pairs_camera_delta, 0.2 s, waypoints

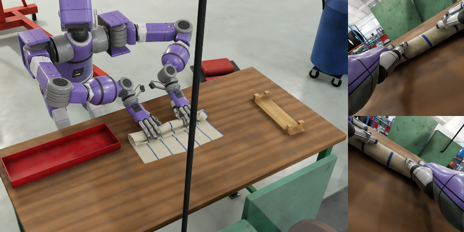R -109 73 1870, 22 90 38, 47 24 -85, 29, tips 54 104 74, 27 143 96, 4 153 102, -18 150 91. L 25 27 1934, 7 95 30, -53 -23 82, 29, tips 56 -104 74, 27 -143 97, 5 -153 102, -18 -146 95. Base. Camera 2065, 4 -79 -62

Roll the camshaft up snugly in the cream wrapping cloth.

R: position x=+16 y=+22 z=-16 rotation rx=+0.9 ry=-0.1 rz=+0.0 grip=+1 thumb thumb_x=+1 thumb_y=-1 thumb_z=+0 index index_x=+0 index_y=+0 index_z=+0 middle middle_x=+0 middle_y=+0 middle_z=+0 ring ring_x=+1 ring_y=-8 ring_z=+9 | L: position x=+15 y=+21 z=-16 rotation rx=+0.4 ry=-0.4 rz=+0.5 grip=-1 thumb thumb_x=+0 thumb_y=+0 thumb_z=+0 index index_x=+0 index_y=+0 index_z=+1 middle middle_x=+0 middle_y=+0 middle_z=-1 ring ring_x=+0 ring_y=+3 ring_z=+4 | base forward=+0 left=+0 turn_left=+0.0
